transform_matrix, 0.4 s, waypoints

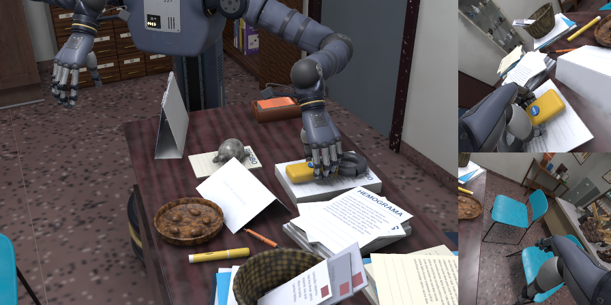R 588 33 973, 0 0 -100, 100 0 0, 96, tips 15 -12 123, 21 106 124, 4 106 125, -13 107 122, -28 104 102. L 493 578 812, 0 1 -100, -81 -58 -1, 46, tips 15 -16 124, 21 -77 125, 4 -77 125, -12 -76 122, -27 -71 109. Camera 1595 838 1527, -79 -34 -51, -38 93 -4
right matrix: 0.001 1.000 0.000 0.588 1.000 -0.001 0.000 0.033 0.000 0.000 -1.000 0.973; gripper: 0.096; thumb: 0.015 -0.012 0.123; index: 0.021 0.106 0.124; middle: 0.004 0.106 0.125; ring: -0.013 0.107 0.122; little: -0.028 0.104 0.102
left matrix: 0.583 -0.813 0.002 0.493 -0.812 -0.583 0.011 0.578 -0.008 -0.008 -1.000 0.812; gripper: 0.046; thumb: 0.015 -0.016 0.124; index: 0.021 -0.077 0.125; middle: 0.004 -0.077 0.125; ring: -0.012 -0.076 0.122; little: -0.027 -0.071 0.109

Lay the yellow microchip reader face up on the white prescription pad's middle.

left matrix: 0.584 -0.812 0.000 0.494 -0.812 -0.584 -0.003 0.578 0.003 0.002 -1.000 0.807; gripper: 0.032; thumb: 0.015 -0.049 0.115; index: 0.020 -0.058 0.122; middle: 0.004 -0.064 0.122; ring: -0.012 -0.071 0.121
